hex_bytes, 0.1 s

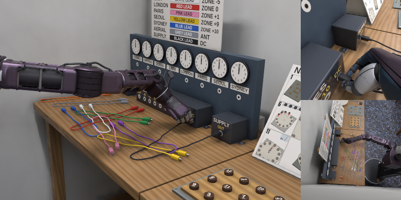R 131 458 1196, 37 79 49, 62 18 -76, 5, tips 13 27 104, 13 52 106, 6 37 53, -9 36 47, -18 35 43. Base. Camera 492, 0 31 95, 100 0 0

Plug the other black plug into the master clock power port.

7FD7E271E7F07F77E4C478057E68008058317FA8007FA8268047FA82B7F97FD821800800800
